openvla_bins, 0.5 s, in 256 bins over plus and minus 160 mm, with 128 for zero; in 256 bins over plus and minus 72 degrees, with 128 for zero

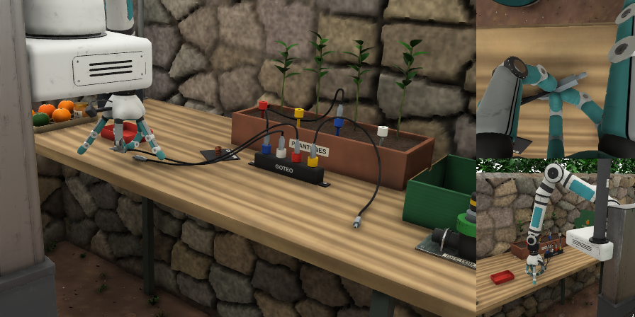R -288 -18 1380, -4 95 29, 8 -29 95, 8, tips 0 -11 132, 102 -33 138, 7 12 132, -6 9 132, -100 -33 140. Base. Camera 476, 4 -94 -33

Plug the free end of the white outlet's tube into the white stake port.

153 46 194 129 158 139 0 128 131 127 126 129 129 127 126 127 129 126 126 129 128 129 128 128 128
